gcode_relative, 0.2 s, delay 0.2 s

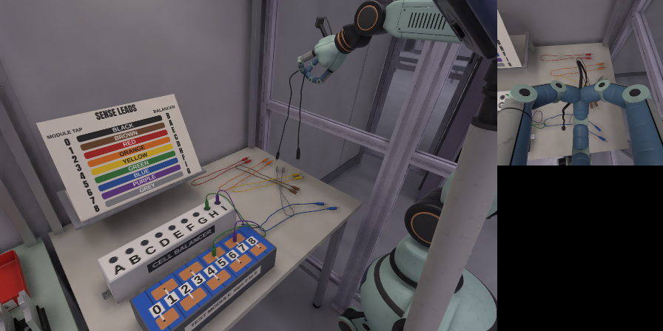R 451 -48 539, 75 -9 -65, -40 -84 -35, 0, tips 0 -7 134, 6 4 135, -6 5 134. Base. Camera -48 664 742, 60 -59 -54, -68 -73 3

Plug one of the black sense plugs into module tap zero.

G91 G1 X-0.5 Y0.2 Z2.0 A0.0 B-0.2 C0.0 S0.0
